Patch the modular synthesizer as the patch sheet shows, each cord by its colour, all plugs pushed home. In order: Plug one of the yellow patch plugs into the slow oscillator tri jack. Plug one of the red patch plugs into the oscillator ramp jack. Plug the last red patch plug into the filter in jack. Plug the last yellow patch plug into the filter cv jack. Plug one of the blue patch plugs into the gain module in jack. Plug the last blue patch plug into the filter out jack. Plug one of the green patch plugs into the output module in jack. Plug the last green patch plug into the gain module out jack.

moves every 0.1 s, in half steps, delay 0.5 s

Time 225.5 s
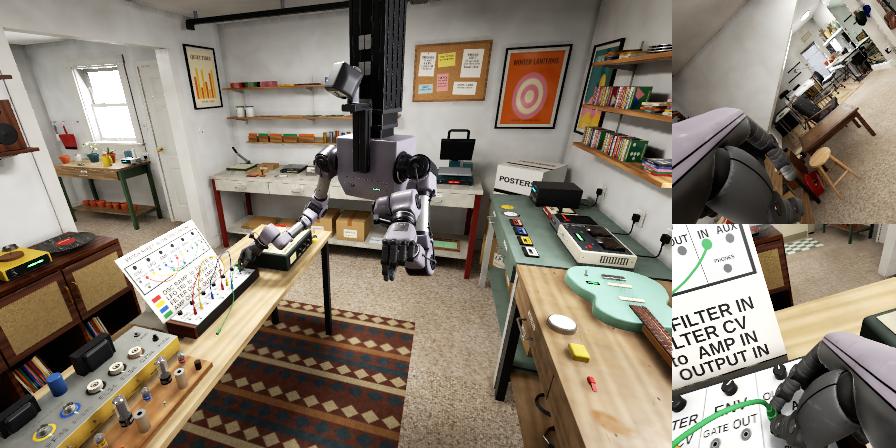C522 R382693592464574443433522571000t512538624i521554625m505545563r488543556l472540551e473645660 L531604421490588453532548582007t515469624i522438625m505457574r489460566l473463559e570641500

hold
hold
Rt506523491
hold
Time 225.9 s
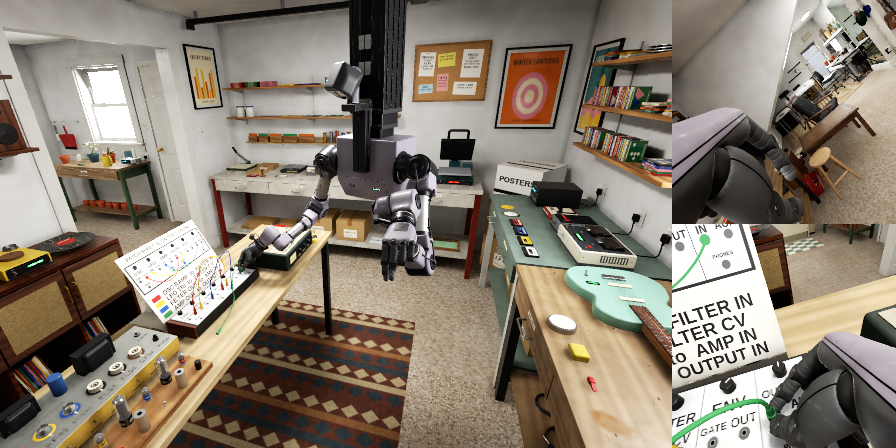C522 R382695592464573443433522571000t512537624i521553625m505545563r488543556l472540551e474646659 L531604421490588453532548582007t515469624i522438625m505457574r489460566l473463559e570641500

Rt506512495i499485492
R498496494t505508497i499488494m500500501r500500501l500500501
R498490492t505499500i500498498m500499505r500498505l500499504
R496486492t504490502i501508501m500498510r500498508l501498506
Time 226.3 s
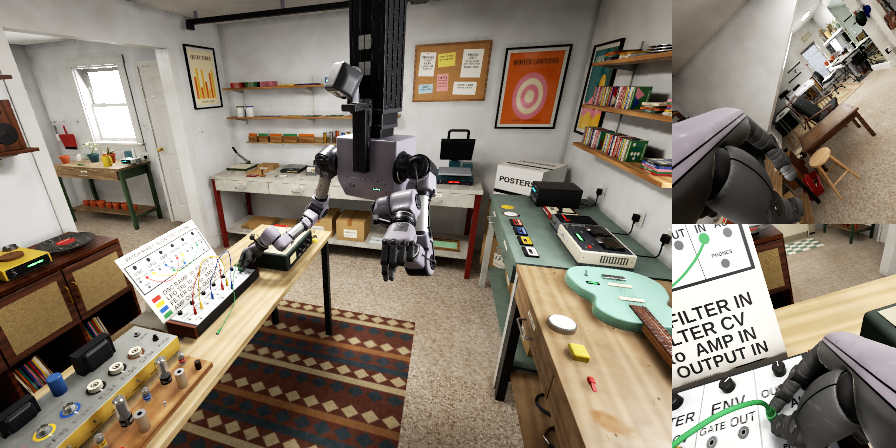C522 R382695592464573443432522571000t511539624i521553625m505545563r488543556l472540551e474646659 L531604421490588453532548582007t515469624i522438625m505457574r489460566l473463559e570641500

R496488492t504488503i501510502m500499509r500500507l500499505
R496490492m500500506r500499505l500499504
R496486490t502493502r500499503l500499503
R498484492
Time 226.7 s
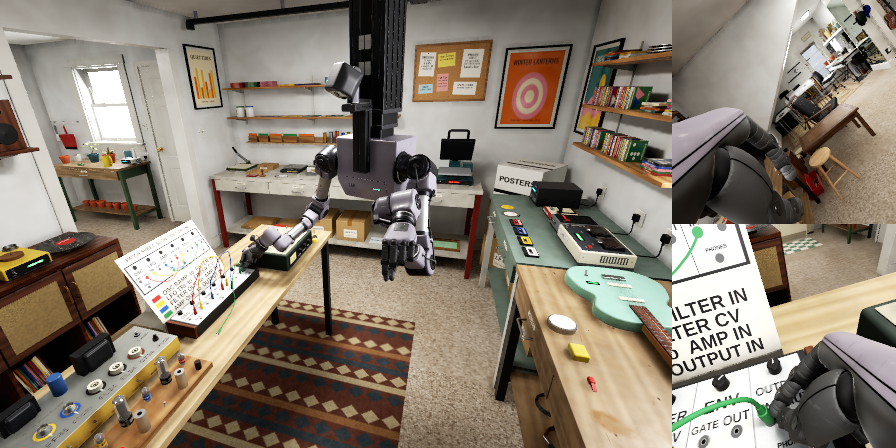C522 R382697593464574443433522571000t511547621i521548624m505545563r488543556l472540551e474646659 L531604421490588453532547582007t515469624i522438625m505457574r489460566l473463559e570641500

R500484498t500499500
R500490500
hold
hold
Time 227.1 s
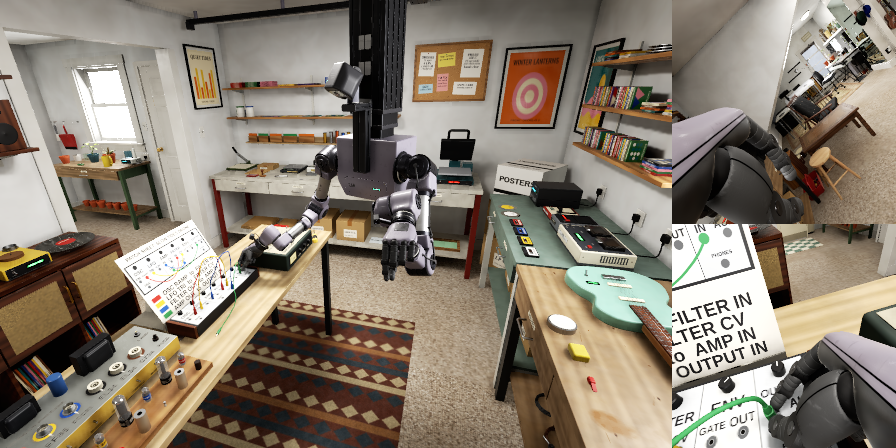C522 R382695592464574443433522571000t515536624i521558626m505543573r489541564l473539557e473646659 L532604421490588453532548582007t515469624i522438625m505457574r489460566l473463559e570641500

R500498500
Ri500499500
Rt500504500i500495500
Rt500505500i500494500
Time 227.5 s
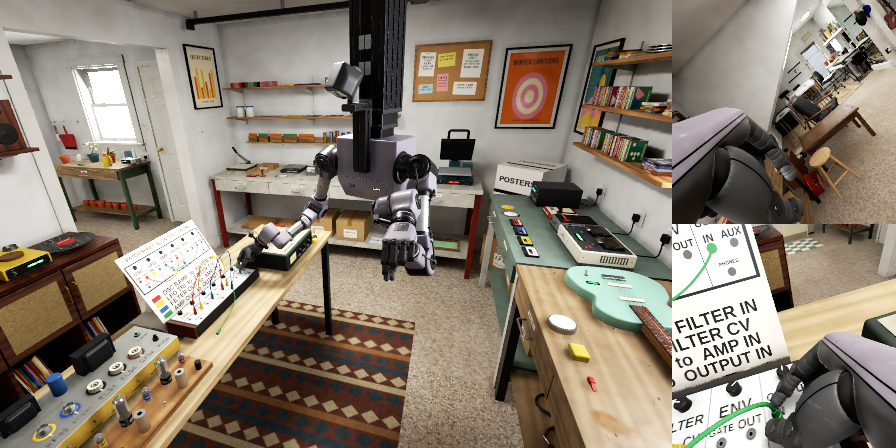C522 R382692591464574443433522571003t515533624i522559626m505544574r489540566l473538559e472646660 L531604421490588453532548582007t515469624i522438625m505457574r489460566l473463559e570641500

Rt500505500i500493500
Rt500505500
Rt500504499i499494498
Rt501511497i499487496m500500498r500500498l500500499
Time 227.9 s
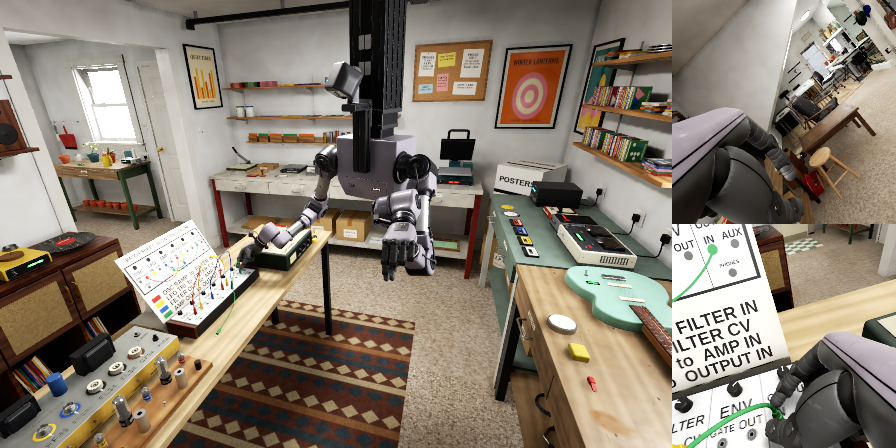C522 R382691591464574443433522571003t515533624i521559626m505544574r489540566l473538559e472646660 L532604421490588453532548582007t515469624i522438625m505457574r489460566l473463559e570641500

R500502500t502516494i499482493m500500497r500500497l500500497
R500504500m500500497
R500508500m500500497r500500497
R502514500m500500497r500500497l500500498
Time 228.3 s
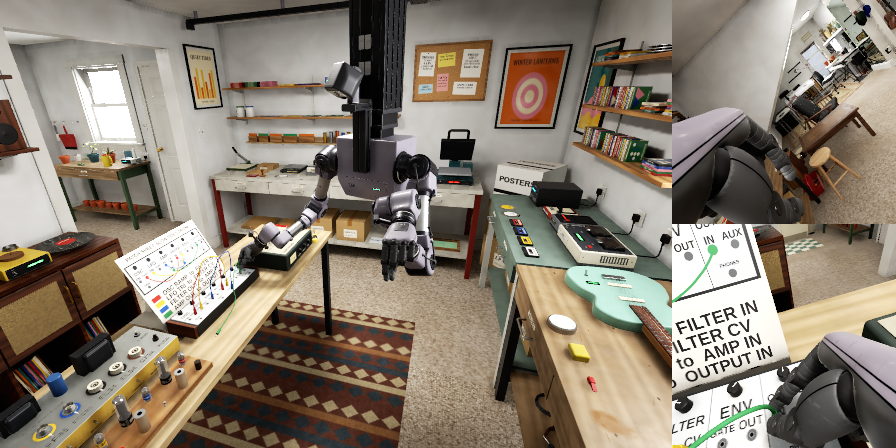C522 R382691591464574443433522571000t515537625i521554627m505544574r489540566l473538559e472645660 L531604421490588453532548582007t515469624i522438625m505457574r489460566l473463559e570641500

R504518502m500500497l500500498
R506522504m500500497r500500497l500500498
R506524504m500500497l500501498
R506526504
